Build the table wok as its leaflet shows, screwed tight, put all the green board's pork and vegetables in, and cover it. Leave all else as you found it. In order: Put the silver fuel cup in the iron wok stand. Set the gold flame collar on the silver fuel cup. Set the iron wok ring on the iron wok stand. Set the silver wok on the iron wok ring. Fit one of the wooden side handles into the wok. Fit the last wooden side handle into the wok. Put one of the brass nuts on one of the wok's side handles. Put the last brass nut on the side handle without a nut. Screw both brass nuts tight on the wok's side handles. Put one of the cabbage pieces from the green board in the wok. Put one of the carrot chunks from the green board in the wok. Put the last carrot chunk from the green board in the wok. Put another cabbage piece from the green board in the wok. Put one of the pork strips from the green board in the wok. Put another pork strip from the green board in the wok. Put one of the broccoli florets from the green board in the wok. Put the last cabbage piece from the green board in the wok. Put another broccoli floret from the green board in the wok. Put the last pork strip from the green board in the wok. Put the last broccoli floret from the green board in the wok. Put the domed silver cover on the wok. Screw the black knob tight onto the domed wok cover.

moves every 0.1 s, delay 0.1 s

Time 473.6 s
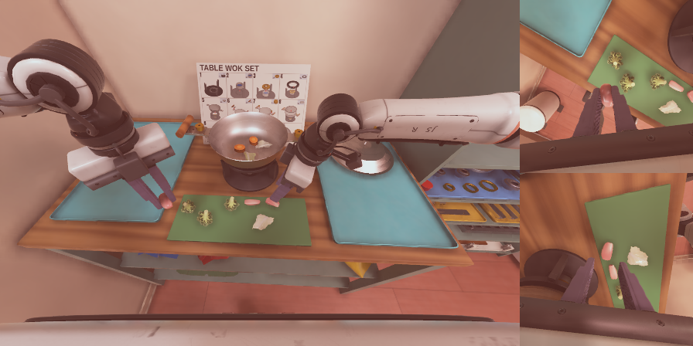C550 R511605318471595511463500407044e602530290 L445585302500600501579499561019e377521268 E500550

L526471539e532481530
R500500501 L531486548e539485534
L533496551
L533501552
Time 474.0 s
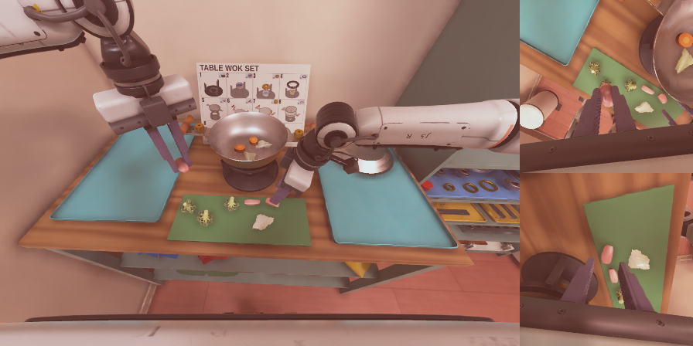C550 R511607319471595511463500407044e602532290 L456574319500600499579501561019e389513280 E500550

L534501552
L534502552
L534504552
L532513549
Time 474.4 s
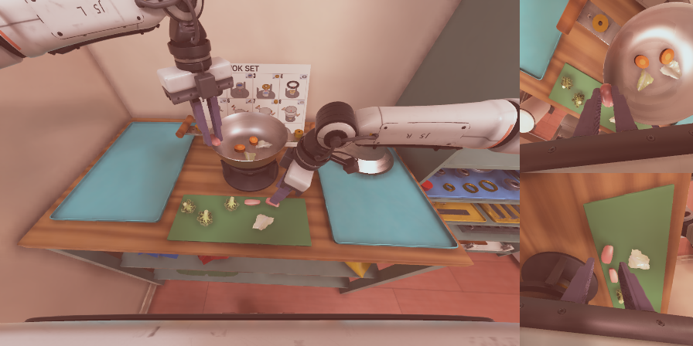C550 R511607319471595512463500407044e602531290 L471574341500600499579501561019e410513293 E500550

L528524545
L520538533
L512547520
L504541509
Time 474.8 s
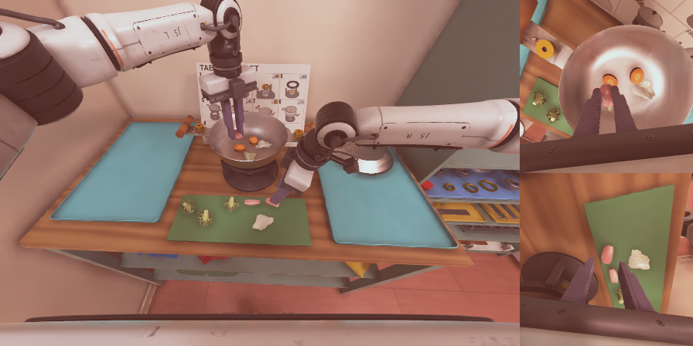C550 R511607318471595512463500407044e602531290 L481586356500600499579501561019e431520300 E500550

L500527503
L499513501
L500505500
hold
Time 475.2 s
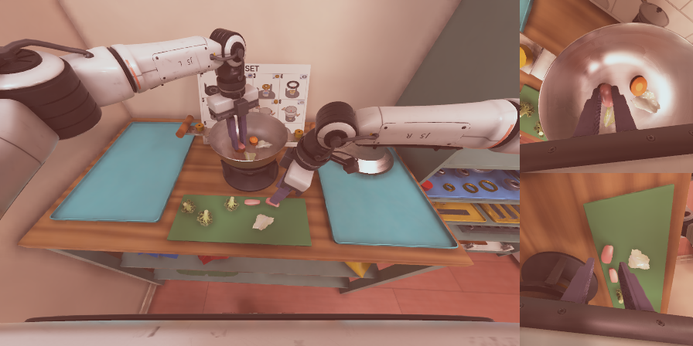C550 R511607319471595511463500407044e602531290 L482596358500600500579500561019e432526301 E500550

hold
R499503500 L500500500500500500514
R498508501
R496514502
